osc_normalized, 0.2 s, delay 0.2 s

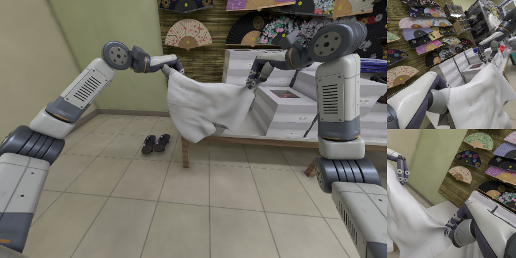R 640 -158 644, 32 33 -89, 86 30 42, 0, tips 16 32 123, 21 45 124, 4 45 125, -13 47 122, -28 49 110. L 643 89 644, 27 -54 -80, -65 51 -56, 0, tips 15 -36 125, 21 -51 126, 3 -49 127, -13 -48 122, -28 -49 109. Base. Head 5 34. Camera 138 7 774, 82 7 -57, 8 -100 0

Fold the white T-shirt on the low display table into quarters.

[-0.074, -0.020, -0.260, 0.000, 0.000, 0.000, 1.00, 0.000, 0.000, 0.000, 0.000, 0.000, 0.000, 0.000, 0.000, 0.000, 0.000, 0.000, 0.000, 0.000, 0.000, 0.000, -0.067, -0.010, -0.267, 0.029, 0.029, 0.001, 0.99, 0.000, 0.000, 0.000, 0.000, 0.000, 0.000, 0.000, 0.000, 0.000, 0.000, 0.000, 0.000, 0.000, 0.000, 0.000, 0.000, 0.000, 0.000, 0.000, 0.000]
